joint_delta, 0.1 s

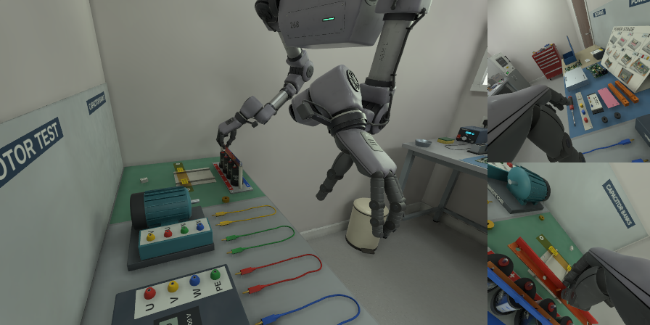R joints -54 8 112 -45 -31 52, 157 -360 154, -1 -27 -96, 97 -25 6, 0, tips 15 41 123, 21 53 125, 5 53 124, -12 42 56, -28 40 51. L joints -12 -7 117 -42 -88 81, 356 349 275, 20 0 -98, -9 -100 -1, 96, tips 15 12 123, 26 -105 124, 5 -106 125, -16 -106 122, -40 -102 103. Torso joints 752. Base. Camera 703 503 499, -56 -73 -39, -80 60 2

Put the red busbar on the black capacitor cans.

R504497483481508523500t505530485i499484492m500487493r500500500l500500500 L500500500500500500500 B500500500
